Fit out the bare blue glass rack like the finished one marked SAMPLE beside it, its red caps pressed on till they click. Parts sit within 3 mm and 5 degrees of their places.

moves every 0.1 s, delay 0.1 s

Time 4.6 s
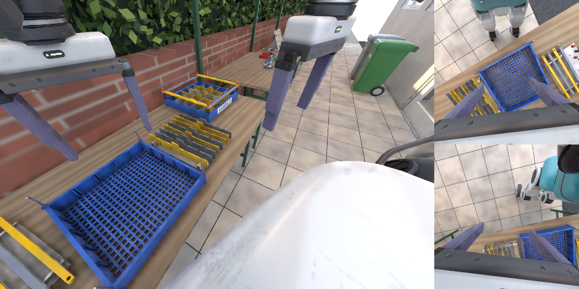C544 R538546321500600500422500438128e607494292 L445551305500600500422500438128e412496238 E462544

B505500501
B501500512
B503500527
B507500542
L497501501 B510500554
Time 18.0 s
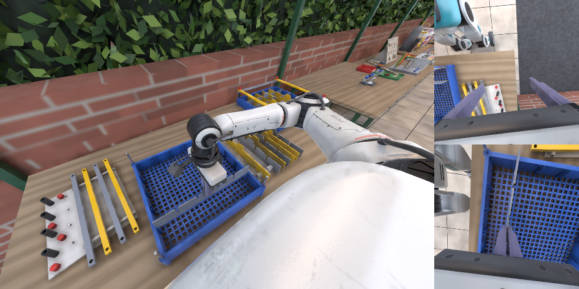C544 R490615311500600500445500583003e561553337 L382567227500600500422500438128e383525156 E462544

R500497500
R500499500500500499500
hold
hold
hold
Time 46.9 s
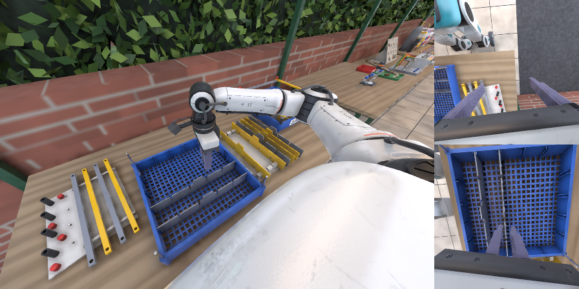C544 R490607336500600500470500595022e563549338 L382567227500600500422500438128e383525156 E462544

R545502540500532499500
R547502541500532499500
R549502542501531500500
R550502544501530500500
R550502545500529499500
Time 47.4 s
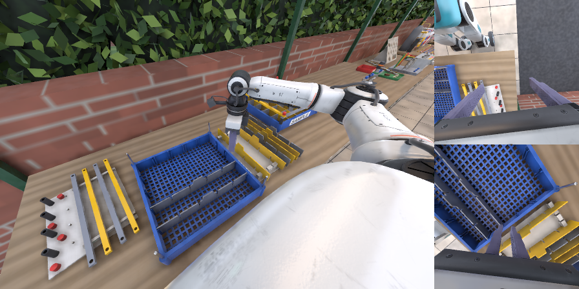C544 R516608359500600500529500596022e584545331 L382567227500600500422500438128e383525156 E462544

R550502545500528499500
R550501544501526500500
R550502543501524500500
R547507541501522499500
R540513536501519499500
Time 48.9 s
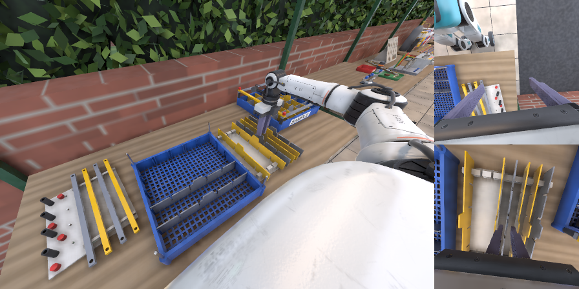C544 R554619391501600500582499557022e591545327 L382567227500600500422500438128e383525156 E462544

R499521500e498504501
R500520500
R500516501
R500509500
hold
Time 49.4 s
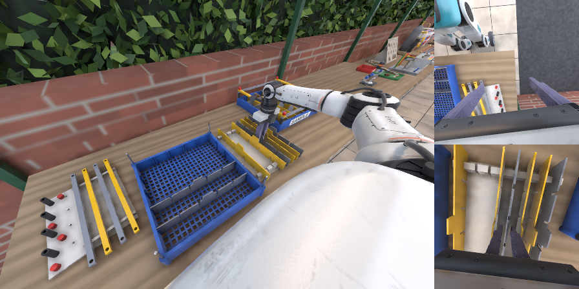C544 R554629392500600500582500557022e590547327 L382567227500600500422500438128e383525156 E462544

hold
R500499500500500500478
hold
hold
hold
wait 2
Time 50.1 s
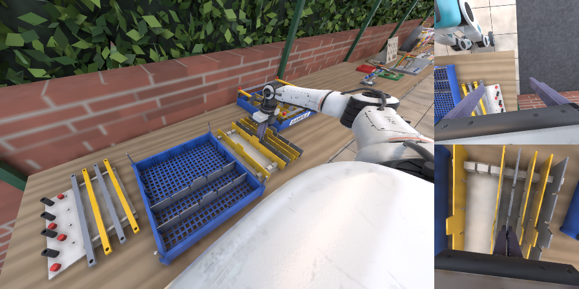C544 R554629392500600500582500557003e590547327 L382567227500600500422500438128e383525156 E462544

hold
hold
R500491500
R500479500
R500461500
R499447499
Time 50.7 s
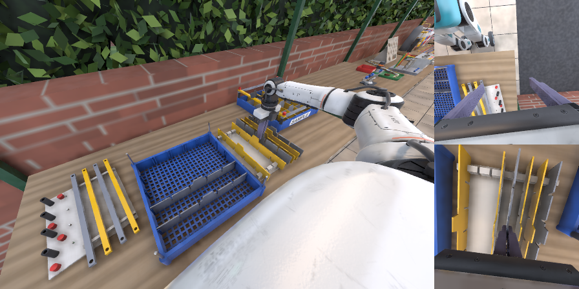C544 R554623391500600500582500557003e591546327 L382567227500600500422500438128e383525156 E462544

R497439498500499500500
R490439494500495499500
R473453483499487499500
R456469473499480499500
R446484468499475499500
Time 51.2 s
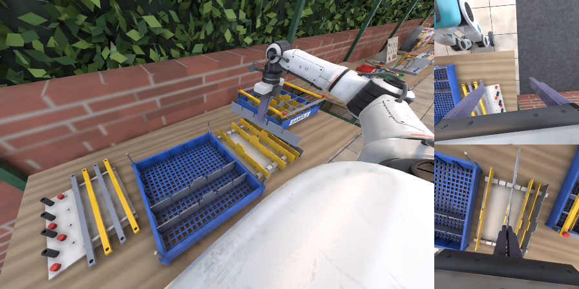C544 R545593386500600500574499568003e591540327 L381567227500600500422500438128e383525156 E462544

R443493465499472500500
R442498464499471500500e478501512
R442501465499471500500e473501513
R443504466499470500500e467504514
R444507466499469500500e464506513
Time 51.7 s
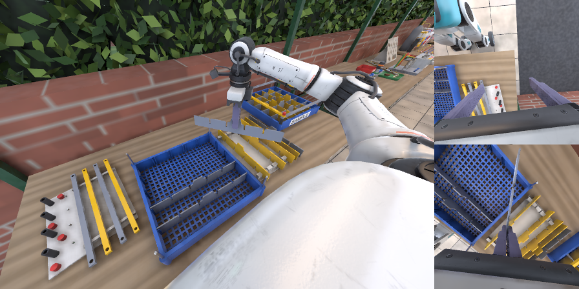C544 R514591367502600501528499596003e580541333 L382567227500600500422500438128e383525156 E462544

R444509467499468500500e460505512
R444510468500468500500
R444511469500469500500
R446514470500470500500
R454523474500475500500
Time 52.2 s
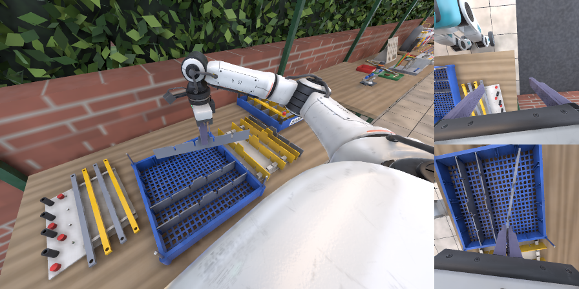C544 R483596350503600501468500595003e557544339 L382567227500600500422500438128e383525156 E462544

R465530480500480500500
R480529489500488500500
R492524496
R498517499500499501500
R500510500
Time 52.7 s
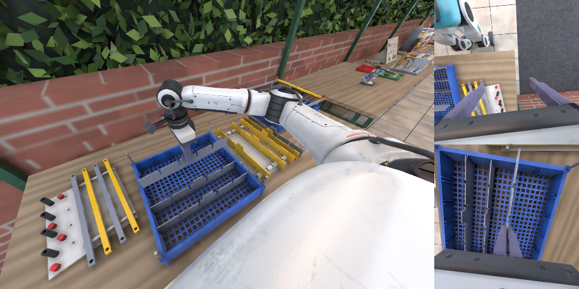C544 R470610342503600502445500583003e542550339 L382567227500600500422500438128e383525156 E462544

R500506501
R501504500
hold
R500500500
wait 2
R500499500
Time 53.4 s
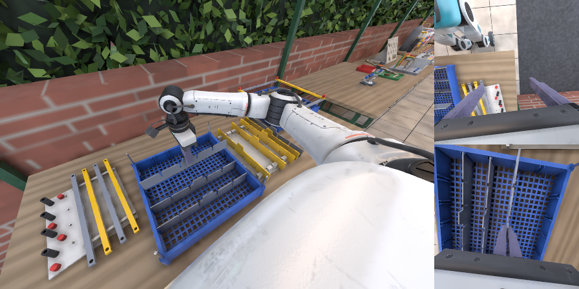C544 R469613342503600502445500583003e543551339 L382567227500600500422500438128e383525156 E462544

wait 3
R500502500
R499504499500501500500
R499507499
R499508500
R499506499
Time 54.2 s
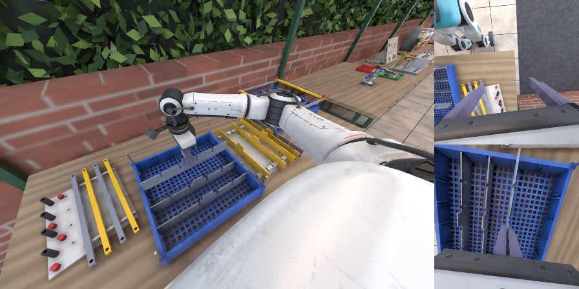C544 R469615342503600502445500584003e542552338 L382567227500600500422500438128e383525156 E462544

R498503498
R499504499499500502500
R500507501498500503500
R501508501
R501508501
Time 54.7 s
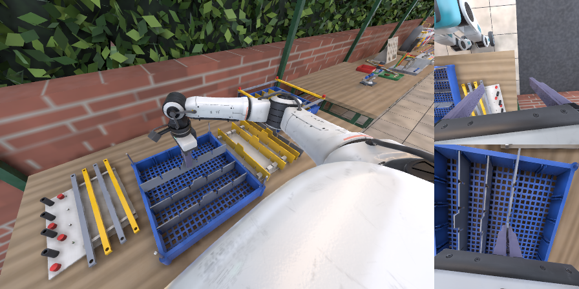C544 R469618342500600500445500584003e544554338 L381567227500600500422500438128e383525156 E462544

R500512500
R500517500
R500518500
R500516500
R500512500
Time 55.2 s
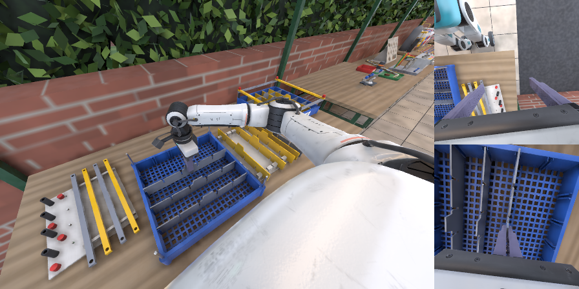C544 R469626342500600500445500584003e544557337 L382567227500600500422500438128e383525156 E462544

R500506500
R500502500
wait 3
R500500500500500500519
hold
hold
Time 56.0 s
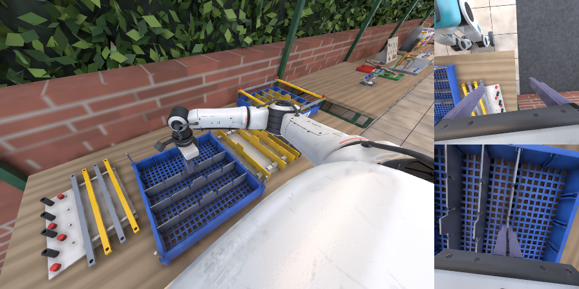C544 R469629342500600500445500584003e544558337 L382567227500600500422500438128e383525156 E462544

hold
hold
hold
R500495500
R500487500
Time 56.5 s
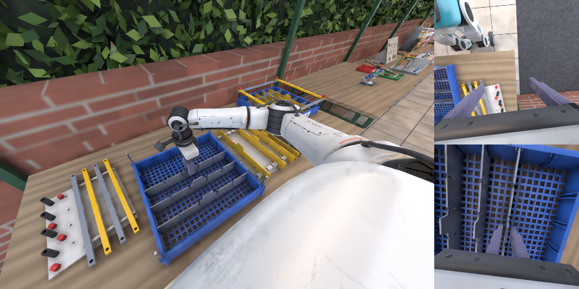C544 R469629342500600500445500584022e544558337 L382567227500600500422500438128e383525156 E462544

R501474501
R503460502500501500500
R514457507500507500500
R531464517499515501500
R545478525499522502500
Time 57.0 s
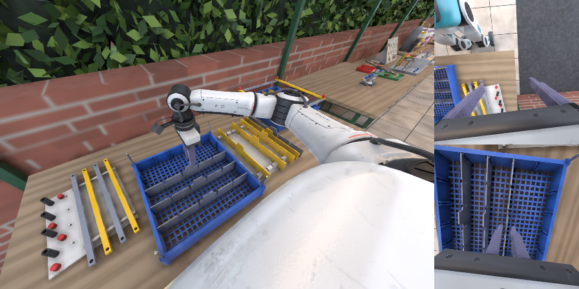C544 R474611344499600500452499588022e547552339 L382567227500600500422500438128e383525156 E462544

R552492529499526502500
R554500531499527502500
R554502532499527502500
R553502534499527502500
R553502534500526502500
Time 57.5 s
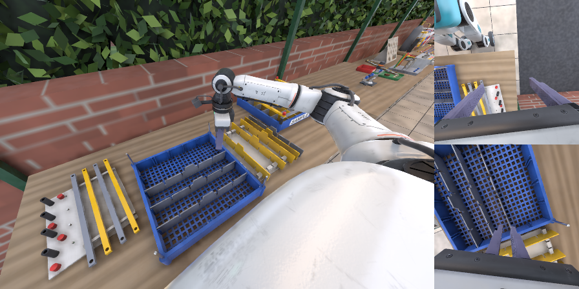C544 R502608361495600500500500600022e574548335 L382567227500600500422500438128e383525156 E462544

R553501535501525502500
R554501535501524501500
R554502535501523501500
R553501535501522502500
R553501535501521502500
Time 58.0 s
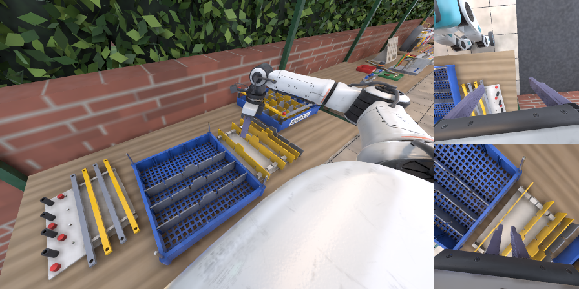C544 R532608380492600504545500589022e591543327 L382567227500600500422500438128e383525156 E462544

R554501534501519501500
R554501534502518500500
R554501534502518500500
R551505532502517501500
R546511529502514500500
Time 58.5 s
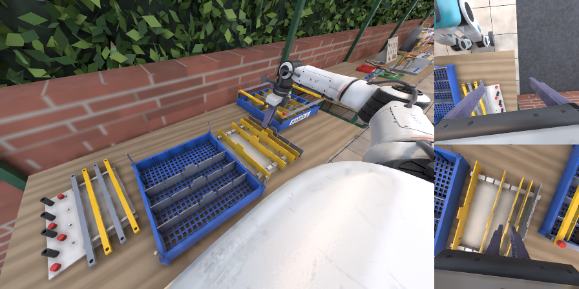C544 R562609399491599509574501567022e596542323 L382567227500600500422500438128e383525156 E462544

R534516521501510500500
R517518512501506500500
R505514505
R500507501
hold
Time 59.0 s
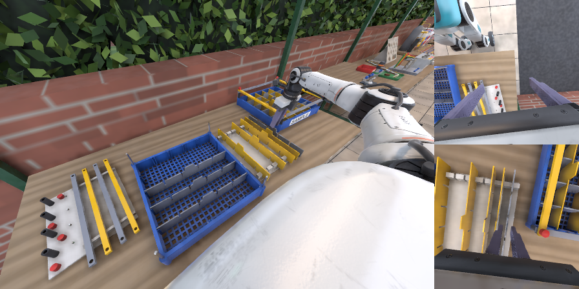C544 R574617407492599511582500557022e593544325 L382567227500600500422500438128e383525156 E462544

hold
hold
R500506500
R500514500e498501502
R500520500e497502503
R500521501
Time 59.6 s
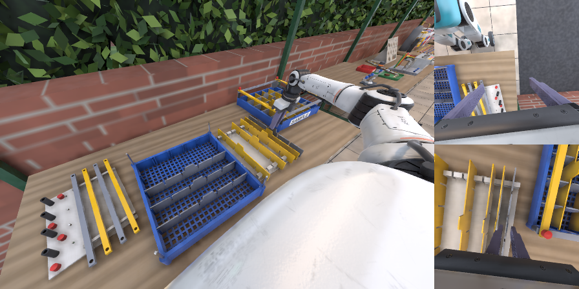C544 R574620406492599511582500557022e593545325 L382567227500600500422500438128e383525156 E462544

R500519500
R500516500
R500509500
R500503500500500499500
hold
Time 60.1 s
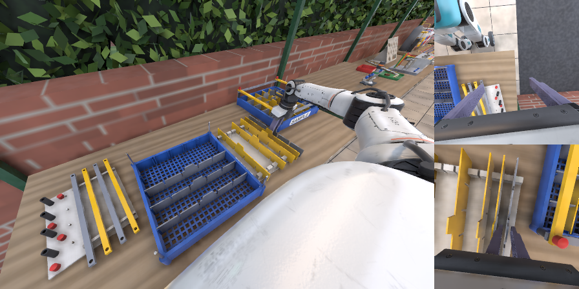C544 R574629407492599511582500557022e591547326 L382567227500600500422500438128e383525156 E462544

R500499500500500500478
hold
R500500500
hold
hold
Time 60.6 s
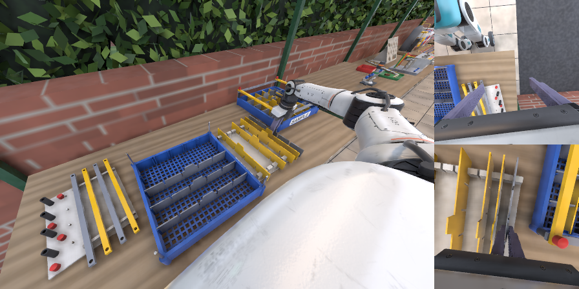C544 R574628407493599511582500557004e591547326 L382567227500600500422500438128e383525156 E462544

hold
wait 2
R500491500
R500479500
R500462500
R499449500
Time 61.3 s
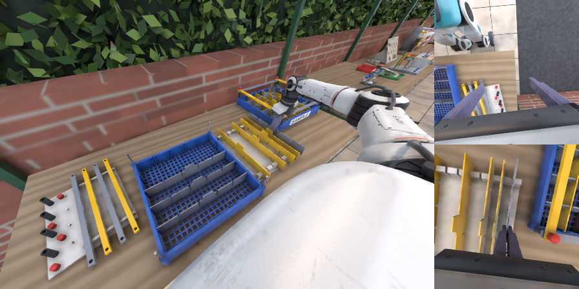C544 R574622407493599511582500557003e592545326 L382567227500600500422500438128e383525156 E462544

R497440499
R492438496499498500500
R474450489499491500500
R455466483500485500500
R443482478500482499500
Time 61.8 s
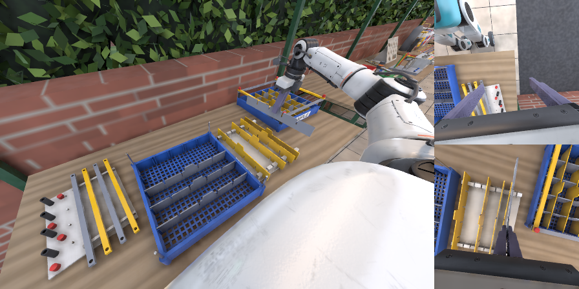C544 R566593403492599511577500564003e594539325 L381567227500600500422500438128e383525156 E462544

R438493475499480500500
R437498474498478500500
R437499474498478500500
R437500474499477500500
R438500473499476500500e475502513
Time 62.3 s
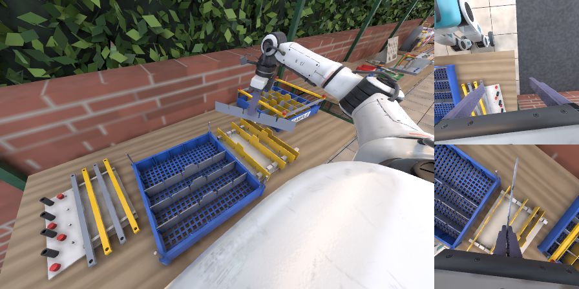C544 R532589390490599506546499589003e587540329 L382567227500600500422500438128e383525156 E462544

R438501473499476500500e472501513
R439504473499475500500
R439506473500474500500
R439508473500475500500
R440509473500475500500
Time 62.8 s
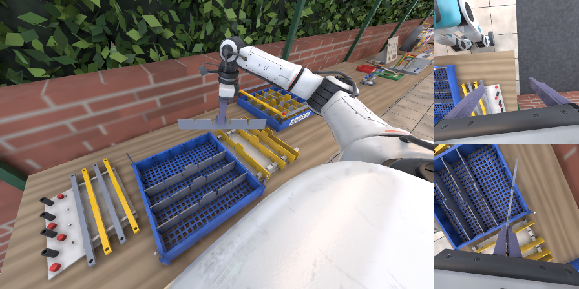C544 R498591375490599500499500600003e570542337 L382567227500600500422500438128e383525156 E462544

R440510473500475500500
R440512474500475500500
R443515475500476500500
R453523479500481500500
R465530485500486501500
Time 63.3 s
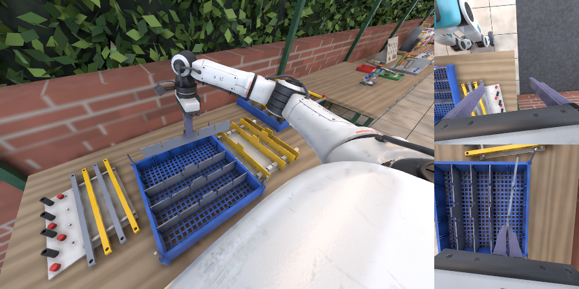C544 R466598361492600495454501589003e544545340 L382567227500600500422500438128e383525156 E462544

R480530492500492501500
R492524497500497501500
R498515499
R501510500
R501506501501500500500
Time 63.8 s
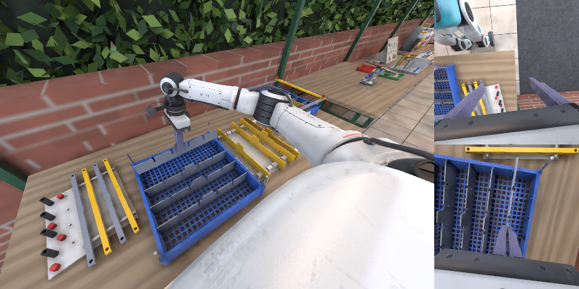C544 R458611357492599494445501583003e535550338 L382567227500600500422500438128e383525156 E462544

R501504500
hold
R500500500
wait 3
R499501500
R499503499
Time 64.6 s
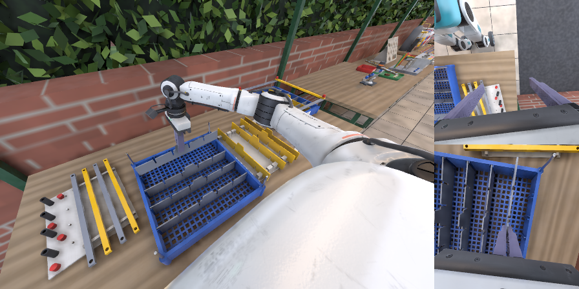C544 R458613357492600495445500583003e535551338 L382567227500600500422500438128e383525156 E462544

R499507499
R499508500
R499506499
R498503498499500501500
R498504499499500502500
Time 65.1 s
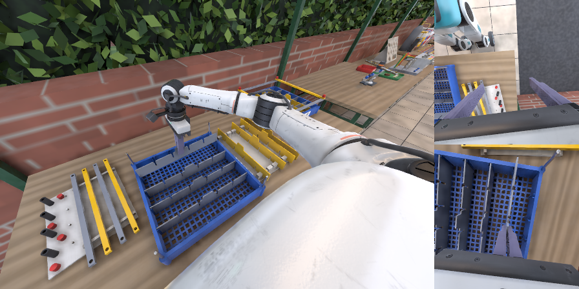C544 R458616357492600494445500583003e535552337 L382567227500600500422500438128e383525156 E462544

R500506501498500503500
R501508500
R501508500
R501512500
R500517501
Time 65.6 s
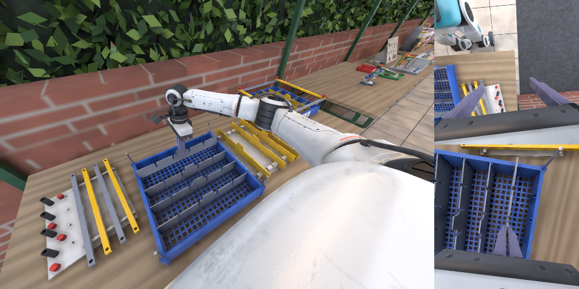C544 R458620357489599492445500583003e536554337 L382567227500600500422500438128e383525156 E462544

R500519500
R500517500
R500511500
R500506500
hold
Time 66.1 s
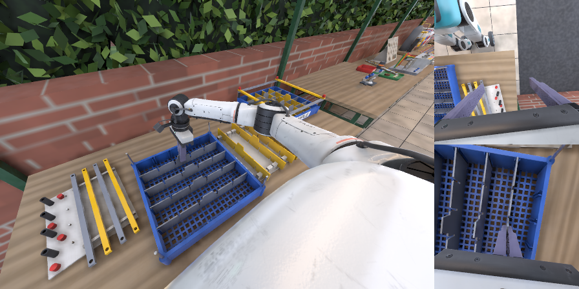C544 R458628357489599492445500583003e536558336 L382567227500600500422500438128e383525156 E462544

hold
hold
R501501500500500500519
hold
hold
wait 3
